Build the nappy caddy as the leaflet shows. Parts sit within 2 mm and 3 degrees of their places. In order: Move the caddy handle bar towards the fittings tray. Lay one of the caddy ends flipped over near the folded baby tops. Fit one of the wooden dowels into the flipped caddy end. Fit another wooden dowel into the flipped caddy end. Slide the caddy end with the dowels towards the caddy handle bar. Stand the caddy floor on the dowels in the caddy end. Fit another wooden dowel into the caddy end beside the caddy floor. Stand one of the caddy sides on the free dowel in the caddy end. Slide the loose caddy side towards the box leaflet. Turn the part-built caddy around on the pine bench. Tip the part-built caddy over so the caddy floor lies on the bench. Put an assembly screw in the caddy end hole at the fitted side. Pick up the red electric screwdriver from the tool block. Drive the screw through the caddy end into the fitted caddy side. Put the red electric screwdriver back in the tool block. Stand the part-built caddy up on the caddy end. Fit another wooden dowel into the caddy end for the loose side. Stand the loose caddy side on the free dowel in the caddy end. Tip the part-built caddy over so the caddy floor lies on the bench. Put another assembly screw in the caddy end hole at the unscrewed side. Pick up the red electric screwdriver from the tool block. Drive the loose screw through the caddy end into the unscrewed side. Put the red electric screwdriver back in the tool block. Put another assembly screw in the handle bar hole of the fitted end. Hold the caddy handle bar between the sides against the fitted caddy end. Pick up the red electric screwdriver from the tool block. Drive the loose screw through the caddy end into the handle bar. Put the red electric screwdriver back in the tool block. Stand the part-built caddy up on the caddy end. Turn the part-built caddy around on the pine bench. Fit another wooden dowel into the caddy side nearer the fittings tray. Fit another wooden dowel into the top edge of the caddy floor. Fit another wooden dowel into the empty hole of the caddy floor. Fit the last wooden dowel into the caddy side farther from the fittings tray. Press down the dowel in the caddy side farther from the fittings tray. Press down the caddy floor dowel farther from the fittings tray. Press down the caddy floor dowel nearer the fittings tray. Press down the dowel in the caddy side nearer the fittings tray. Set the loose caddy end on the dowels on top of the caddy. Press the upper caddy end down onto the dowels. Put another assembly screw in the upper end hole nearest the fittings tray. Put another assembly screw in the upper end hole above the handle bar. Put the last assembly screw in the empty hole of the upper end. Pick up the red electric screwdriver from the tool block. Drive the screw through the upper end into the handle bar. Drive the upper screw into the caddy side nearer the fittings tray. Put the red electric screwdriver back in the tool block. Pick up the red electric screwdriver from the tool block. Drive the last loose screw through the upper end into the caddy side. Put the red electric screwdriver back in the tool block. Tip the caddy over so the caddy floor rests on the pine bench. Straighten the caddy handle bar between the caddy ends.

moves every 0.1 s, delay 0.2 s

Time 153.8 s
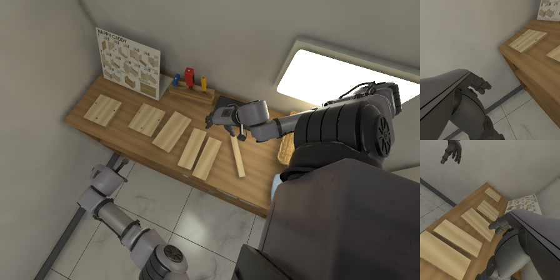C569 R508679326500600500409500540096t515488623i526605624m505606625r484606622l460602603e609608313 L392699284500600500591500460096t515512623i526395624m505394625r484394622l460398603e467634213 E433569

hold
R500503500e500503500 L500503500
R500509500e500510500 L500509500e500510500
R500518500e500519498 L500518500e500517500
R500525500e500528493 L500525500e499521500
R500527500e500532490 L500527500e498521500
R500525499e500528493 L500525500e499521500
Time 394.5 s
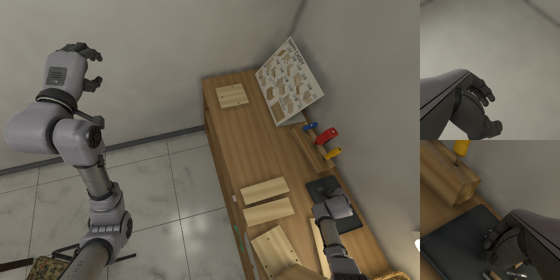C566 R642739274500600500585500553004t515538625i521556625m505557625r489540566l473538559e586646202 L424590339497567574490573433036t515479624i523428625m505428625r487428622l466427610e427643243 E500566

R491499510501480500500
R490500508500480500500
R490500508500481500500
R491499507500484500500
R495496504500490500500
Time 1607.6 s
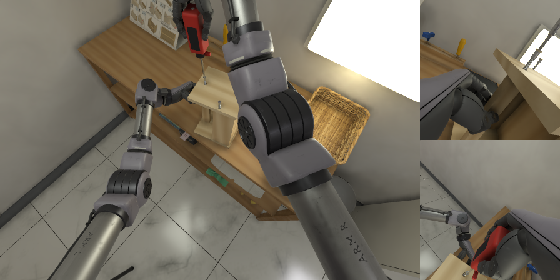C566 R488578355504599491409507541035t514520624i523570625m505571625r487571622l465582610e521565282 L493651357586541469466501406009t515464624i522441625m505441625r488441621l470444610e443624268 E500566

R501507500
R503507500499501502500
R506506501499501503500
R507507501499501504500
R507507502499501505500t510547480r500492498
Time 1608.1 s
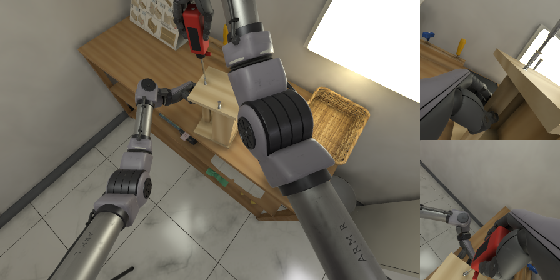C566 R489578355503599490409507541035t512520624i523570625m505571625r487572622l465582610e522566282 L493650357586541469466501406009t515464624i522441625m505441625r488440621l470444610e443624268 E500566

R507506501498501505500
R507507501498501504500
R505507501499501503500r499493498
Rt510547479r499493499
Rr499493499
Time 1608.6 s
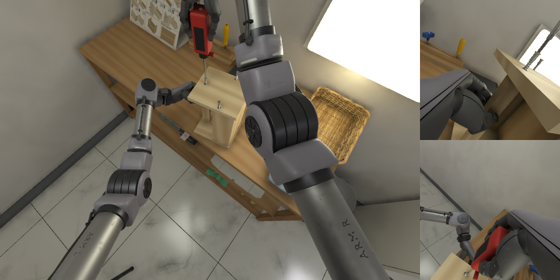C566 R492579355497599489409502541035t513520624i523570625m505571625r487572621l465582610e525568283 L493650357586541469466501406009t515464624i522441625m505441625r488440622l470444610e443624268 E500566

R499508499r499494499
Rm500484494r499493499
Rr499493499
Rr499493499
Rt510548479r499493498
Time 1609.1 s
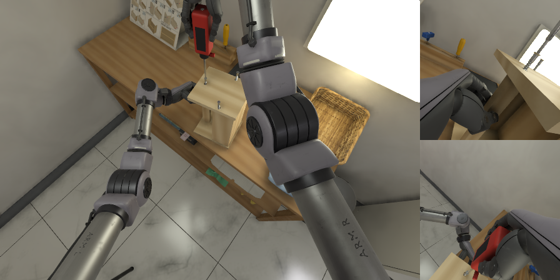C566 R492579355496599489409501541035t513520624i523570625m505571625r487572622l465582610e525569283 L493650357586541469466501406009t515464624i522441625m505441625r488440622l470444610e443624268 E500566

Rr499492498
Rt511547479r499492498
Rm500483494r499493499
Rt512548479r499493499
Rr499493498
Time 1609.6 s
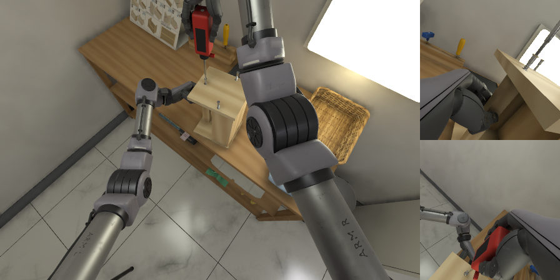C566 R492580355496599489409501540035t513520624i523570625m505572625r487572622l465582610e525569283 L493650357586541469465501406009t514464624i522441625m505440625r488440622l470444610e443624268 E500566

Rr499492498
Rr499492498
Rr499493499
Rt513548479r499493499
Rr499493499 Lm500520488
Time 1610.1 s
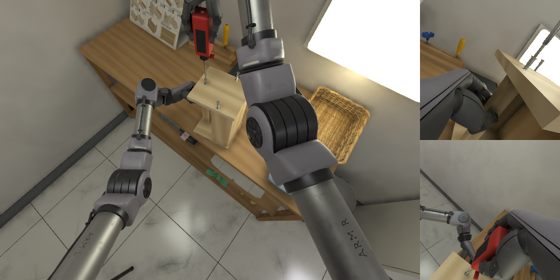C566 R492580355496599488408501540035t513520624i523570625m505572625r487573622l465582610e525569283 L493650357586541469465501406009t514464624i522440625m505440625r488440622l470444610e443624268 E500566

Rr499492498
Rr499492498
Rr499492498
Rr499493498 Lt509460477
Rr499493498
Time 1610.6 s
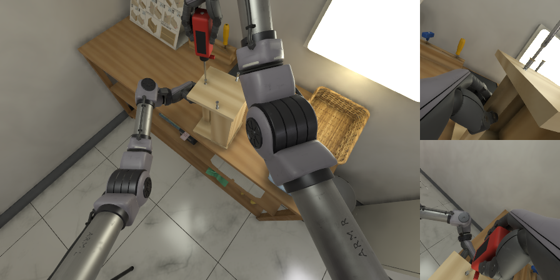C566 R492581355496599488408501540035t513520624i523570625m505572625r487573622l465582610e525570283 L493650357586540469465501406008t514464624i522440625m505440625r488439622l470444610e443623269 E500566

Rt514548478r499493498
Rr499493499
Rr499493499
Rr499493499
Rr499493498
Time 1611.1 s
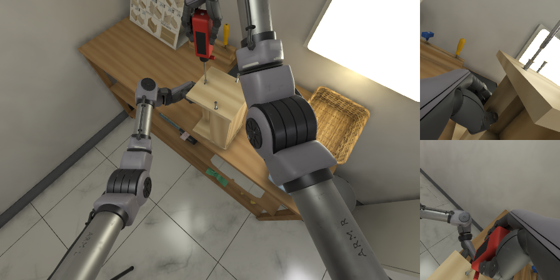C566 R492581355496599488408501540035t513520624i523570625m505572625r487573622l465582610e525570283 L493650357586540468465501406009t514463623i522440625m505440625r488438622l470444610e443623269 E500566

Rt514548478r499492498
Rt515548478r499492498 Lm500521487r501509497
Rr499493498
Rr499493498
Rr499493499
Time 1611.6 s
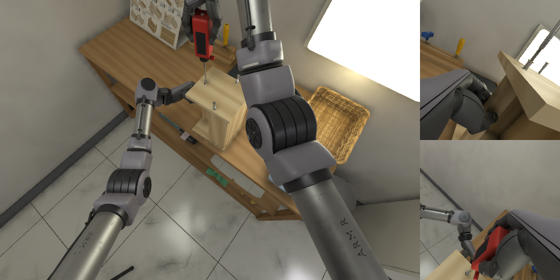C566 R492582355496599488408501540035t514520624i523570625m505572625r487573622l465582610e525570283 L493650357586540468465501406009t514463623i522440625m505439625r488438622l470444610e443623269 E500566

Rm500483493r499494499
Rr499494499 Lt510461478i498524488r501511496
Rr499493499
Rr499493499
Rr499493499 L500501501499497501500
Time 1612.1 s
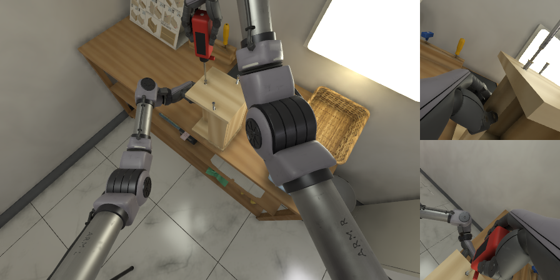C566 R492582355496599488408501540035t515520624i523570625m505572625r487572622l465582610e525570283 L493650357586540468465501406009t514463623i522440625m505439625r488438623l470444610e443623269 E500566

R500496501t511548478r499494499 L500501500499494501500
Rt508548478r499494499 L500501500499493501500
Rr499494499 L500500500500493500500
Rr499494499 L500500500500494500500
R500496501500502500500r499494499
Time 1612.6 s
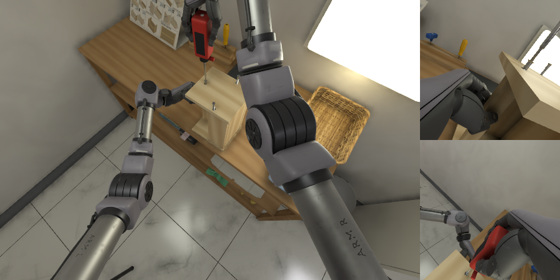C566 R492581355496599488409501540035t518520624i523570625m505571625r487570622l465582610e525570283 L493650357587541473470500405009t514463623i522441625m505439625r488437623l470444610e444627265 E500566

Rt508548478r499494498
Rr499494498
Rr499494498
R500498501r499494499
R500501501t508548479r499495499
R500503501r499494499
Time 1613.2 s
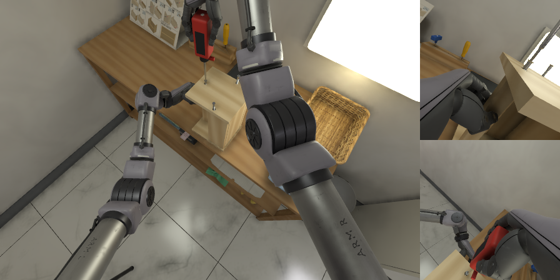C566 R492581355496599488409501541035t518520624i523570625m505571625r487570622l465582610e525570283 L493650357588541475473501404009t514463623i522441625m505439625r488437623l470444610e444629264 E500566

R500506500t507548479r499494499 L500500501
R500509500r499494499
R500510500r499494499
R501510500r499493498
Rr499493498 Lt511461478m500522487r501513495
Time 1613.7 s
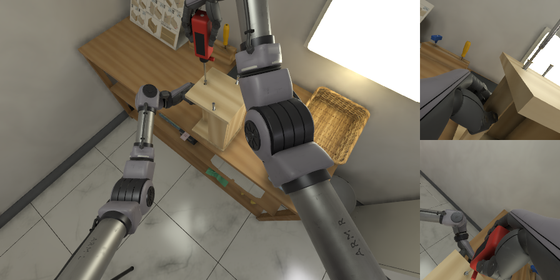C566 R492582356496599489409501541035t516520624i523570625m505571625r487571622l465582610e525572283 L493650357588541475473501404009t514463623i522441625m505439625r488437623l470444610e444629264 E500566

Rr499493498
R500511500i498475491r499492498
Rt513548479r499492498
Rt514548479r499492498
Rt515547479r499491498
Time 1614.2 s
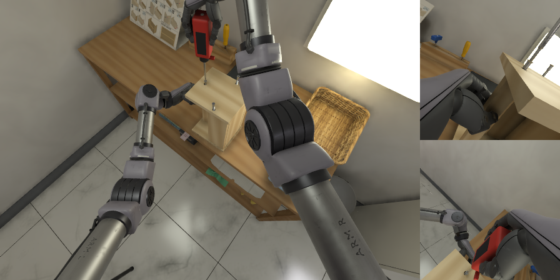C566 R492582356496599489408501540035t511520624i522569625m505572625r487573622l465582610e525571283 L493650357588541475473501404009t514463623i522441625m505439625r488437623l470444610e444629264 E500566

Rr499492498
Rt516547479r499492498
Rr499492498
R501509500r499492498
R501509500r499492498
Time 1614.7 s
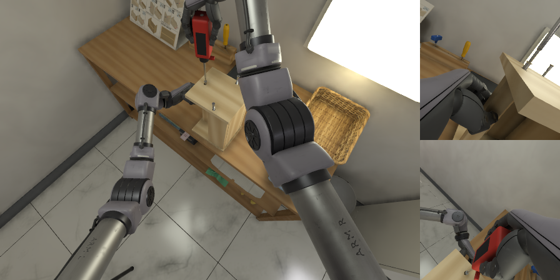C566 R492583355496599489408501540035t511520624i522569625m505572625r487574622l465582610e525571283 L493650357588541475473501404009t514463623i522441625m505439625r488437623l470444610e444629264 E500566

R500510500t517548478r499492498
Rr499492498
Rr499492498
R501510501r499493499
Rr499493499
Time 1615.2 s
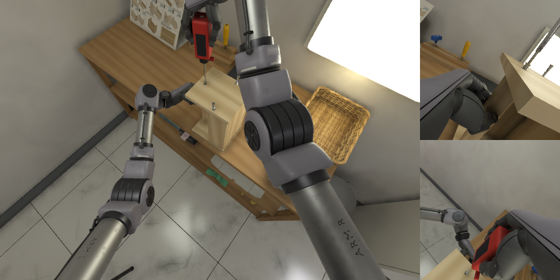C566 R492583355496599489408501539035t512520624i523569625m505572625r487573622l465582610e525572283 L493650357588541475473501404009t514464623i522441625m505439625r488437623l470444610e444629264 E500566

Rr499493499
R500510500r499492498
Rt517548478r499492498
Rr499492498
Rr499493498 Li498523489r501514494
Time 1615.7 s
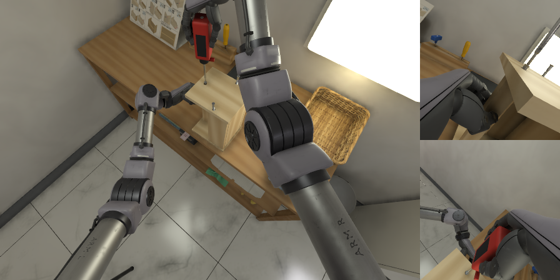C566 R492584355496599489408501539035t512520624i522569625m505572625r487573622l465582610e525572283 L493650357588541475473501404009t514464623i522441625m505439625r488437623l470444610e444629264 E500566

Rr499493498
Rr498493499
Rr498493499
R501507501r498493499
Rr498493498
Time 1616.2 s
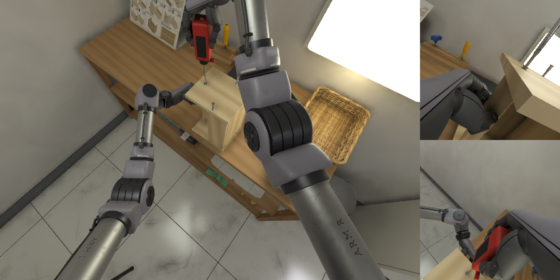C566 R492584355497599489408501539035t512520624i522569625m505572625r487574622l465582610e525573283 L493650357588541475473501404009t514464623i522441625m505439626r488436623l470444610e444629264 E500566

Rr498493498
Rr498493498
Rr498493499
Rr498493499
Rr498493499
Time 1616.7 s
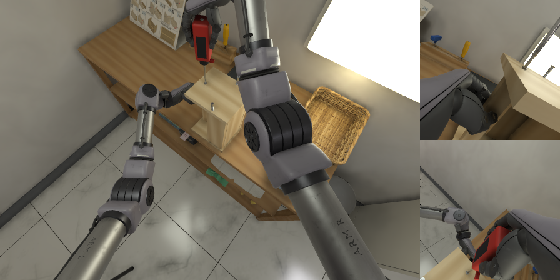C566 R492585355496599489408501539035t512520624i522569625m505573625r487574621l465582610e525573283 L493650357588540475472501404009t513463623i522440625m505438626r488435623l470444610e444628264 E500566

Rr498493499
Rr498493499
Rt518548477r498493498
Rm499481493r498492498
Rm499481493r498492498
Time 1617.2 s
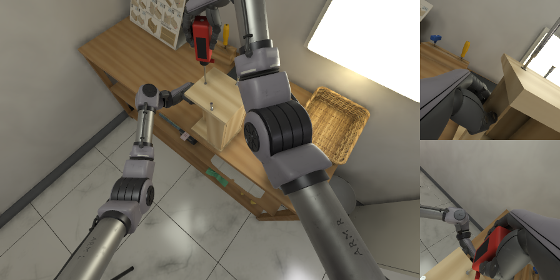C566 R492585355496599488408501538035t511520624i522569625m505573625r487574622l465582610e525573283 L493650357588540475472501404009t513463623i522440625m505438626r488435623l470444610e444628264 E500566

Ri498475491m499481493r498493499
Rm499481493r498493499 Li498523489r501517492
Rm499481493r498493499
Rm499481493r498493499
Rm499481493r498493499
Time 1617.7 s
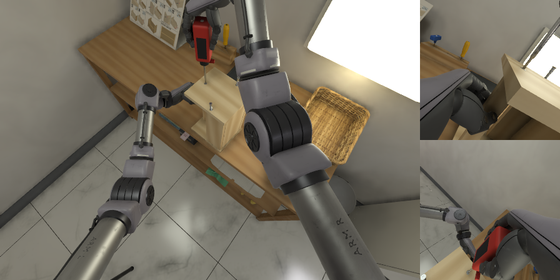C566 R492586355496599488408501538035t512520624i522569625m505573625r487574622l465582610e525573283 L493650357588540475472501404009t513463623i522440625m505438626r488434624l470444610e444628264 E500566

Rt520549477m499481493r498492498
Rm499481493r498492498
Rm499481493r498492498
Rm499481493r498493499
Rm499481493r498493499
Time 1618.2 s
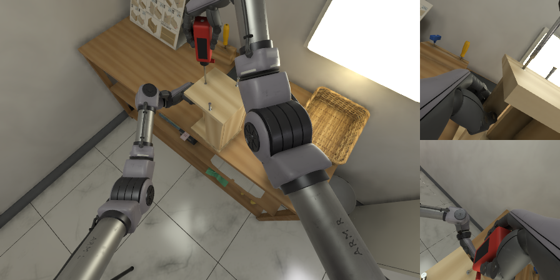C566 R492586355496599488408501538035t510520624i522569625m505573625r487574622l465582610e525573283 L493650357588540475472501404009t513463623i522440625m505438626r488434623l470444610e444628264 E500566

Rm499481493r498493499
Rm499481493r498493498
R500504500i498476491m499481493r498493498
R500507500m499481493r498493499
R500509500m499481493r498493499
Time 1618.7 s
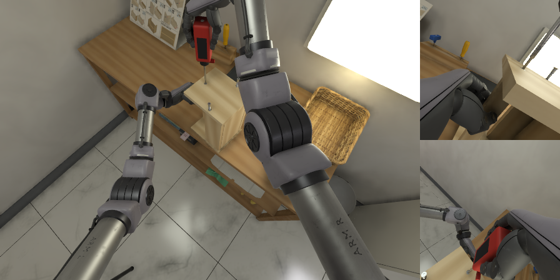C566 R492586355496599488408501539035t510520624i522569625m505573625r487574621l465582610e525574283 L493650357588540474472501404009t513463623i522440625m505438626r488433623l470444610e444628264 E500566

R500511501m499481493r498493499 Lt513461478m500523486
R500512500m499482493r498493499
Rt510548478i498475491m500484495
R500513499
hold
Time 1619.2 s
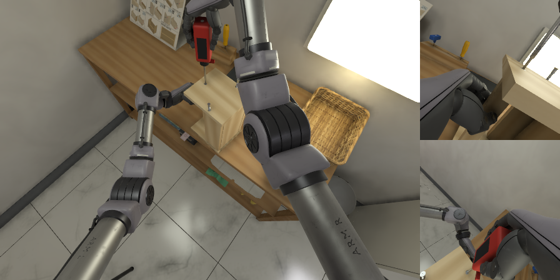C566 R492586355496599489408501539035t509520624i522569625m505573625r487574622l465582610e525574283 L493650357588540474472501404009t513463623i522440625m505438626r488433623l470444610e444628264 E500566

hold
hold
R500514499
hold
hold
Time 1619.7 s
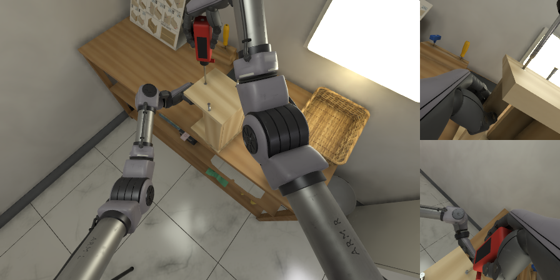C566 R492586356496599490409501541035t506521623i522569625m505573625r487576622l465582610e525575283 L493650357588540474472501404009t513463623i522440625m505438626r488433623l470444610e444628264 E500566

hold
hold
R500513498 Li498522490
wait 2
Lt513463480i498520491m500522487r501514494
Lt513470486i499516493m500520489r501513494
Lt512477491i499512496m500518491r501512494
Lt509484495i499508497m500514493r501510496
Lt507489497i499505498m500512494r500507497
Lt505490497i499504498m500510495r500505498
Lt505492498i500502499m500509496r500504498
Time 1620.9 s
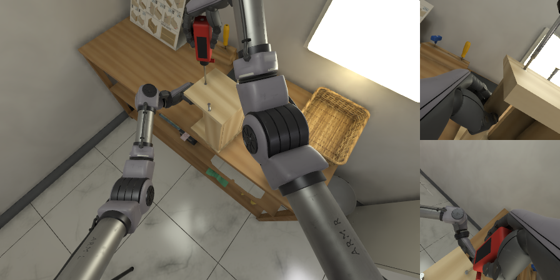C566 R492586356496599490409501541035t506521623i522569625m505573625r487576622l465582610e525575283 L493650357588541475473501404012t514465624i522440625m505438627r488434622l470444610e444629264 E500566

R500515498 Lt504493498m500508496
R500516498499502501500 Li500502500m500508497
R501518498499503501500 Lt504494499r500503499
R501519497498505500500 Lm500507497
R500519498498506500500 Li500501499
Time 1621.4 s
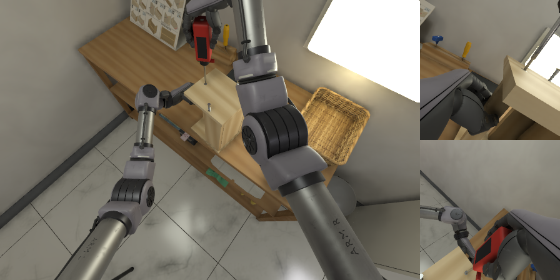C566 R492586356495599490409500543034t506521623i522569625m505573625r487576622l465582610e524576282 L493650357588541476474501404013t514467624i522439626m505438627r488434621l470444610e445629263 E500566

R500520498498508500500 Lr500503499
R501520498498509501500
R501520498498508501500t516547480r501492498 Lt503494499
R501519498498506500500
Lm500506497
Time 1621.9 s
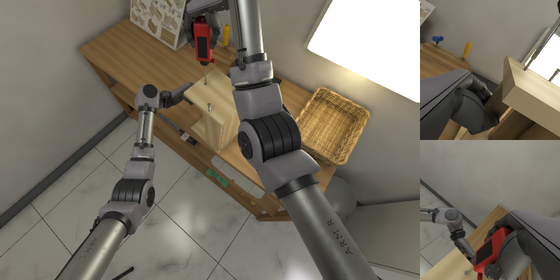C566 R492586356494599491414500552034t502521622i522567624m505573625r487577622l465582610e523580281 L493650357588541476474501403014t514467625i522439625m505438627r488434621l470444610e445629263 E500566

Rt518547481i498478492r501493499
hold
hold
R501519498497503501500
R501519498497505501500
R501519498498507500500
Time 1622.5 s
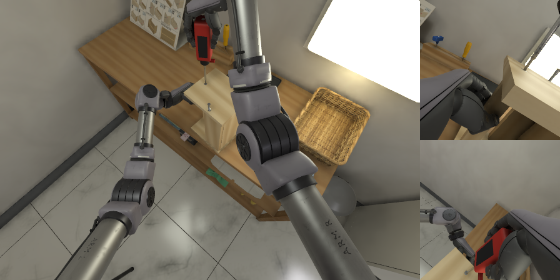C566 R492586356494599491416500554034t501521622i522566624m505573625r487577622l465582610e522580281 L493650357588541476474501403014t514467625i522439625m505438627r488434621l470444610e445629263 E500566

R500519498498507500500
R500519498498507500500
R501518499497506500500
hold
R502519498498503501500 Lr500502500
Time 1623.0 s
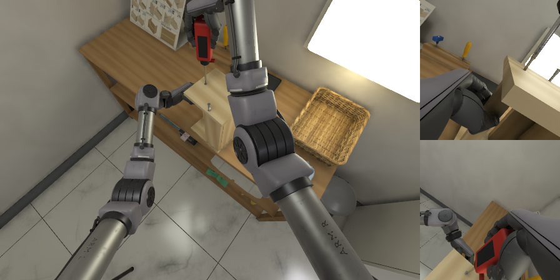C566 R492586356494599492420500561033t498521621i522565624m505573625r486578622l465582610e521582280 L493650357588541476474501403014t514467625i522439625m505437627r488434621l470444610e445629263 E500566

hold
R501519498
hold
hold
R501517498497499500500
R501515498497496500500
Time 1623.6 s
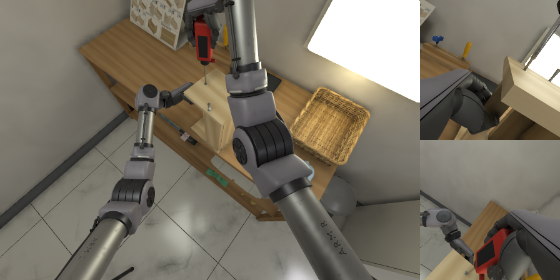C566 R492586356493599492421499561033t498521621i522565624m505573625r486578622l465582610e521583280 L493650357588541476474500403014t514467625i522439625m505437627r488434622l470444610e445629263 E500566

R502514498498492500500
R502513498498489500500
R501512498498487500500
R501511497498486500500
R501510497498486501500
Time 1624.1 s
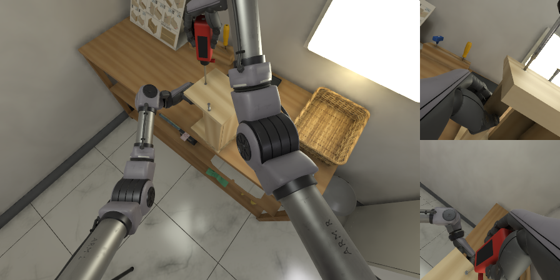C566 R492586356495599490413501550034t502521622i522567625m505573625r487577622l465582610e524577282 L493650357588541476474501403014t514467625i522439625m505437627r488434622l470444610e445629263 E500566

R502509498499486501500
R502509498499488501500
R501508497499491500500i498475491r500494499
R501508498499495500500
hold
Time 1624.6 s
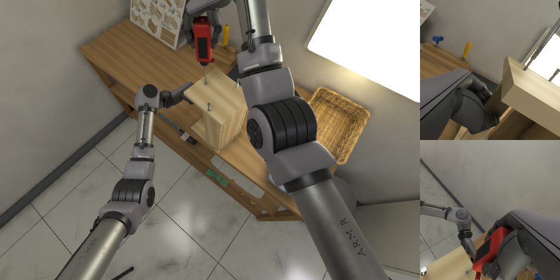C566 R492586356497599489404500529035t508521623i522569625m505573625r487575622l465582610e527569283 L493650357588541476474501403014t515467625i522439625m505437627r488434622l470444610e445629263 E500566

Rt510547480
hold
hold
R500508498499495500500
R500507498499491500500t509547480r501494499
R501505499499491500500
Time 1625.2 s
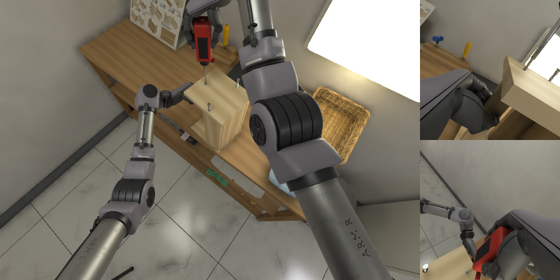C566 R492586355498599489403501524035t508521623i522569625m505573625r487574622l465582610e527567284 L493650357588541476474501403014t515467625i522439625m505437627r487434622l470444610e445629263 E500566

R502505498499492500500
R501504497t506547479i498473490
R501504497500496500500
Rt503547479r501495499
hold
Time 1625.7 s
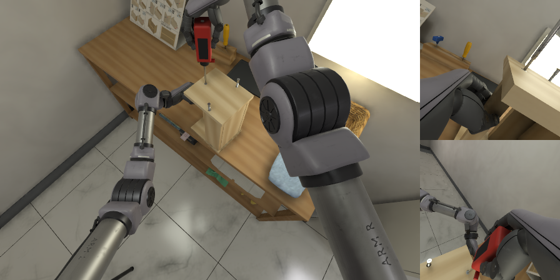C566 R493586355499599488401501515035t511521623i523570625m505572625r487573622l465582610e528555283 L493650357588541476474501403014t515467625i522439625m505437627r487434622l470444610e445629263 E500566

hold
R500503499500500500500
R500502498500502500500t502547479
R500500498499504500500
R500498498500505500500
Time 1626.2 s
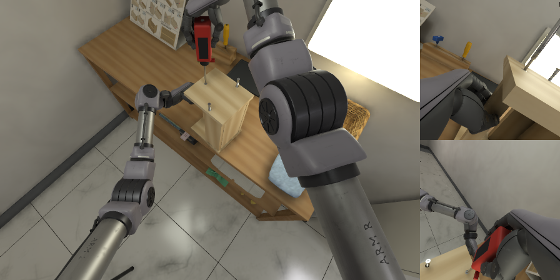C566 R493586355499599488402501518035t509521623i523570625m505573625r487574622l465582610e528560284 L493650357588541476474500403014t515467625i522439625m505437627r488434622l470444610e445629263 E500566

R500494499500504500500
R500490499500504500500t506545481i498474490
R501483501500504500500
R501480501501506500500
R500480500501507500500t515545482i498478491m500482494 Lt501493498i500502500m500505498
